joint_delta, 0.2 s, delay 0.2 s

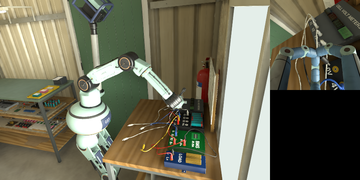R joints 8 53 77 65 75 16, 588 138 114, 1 88 -48, 49 -42 -76, 0, tips 0 -3 132, 10 5 132, -7 5 132. Torso joints 299. Base. Camera 714 -1019 711, -33 86 -39, 94 32 -9

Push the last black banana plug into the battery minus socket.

R500521478506503499500t500505497i493497496m505496496 B500500500
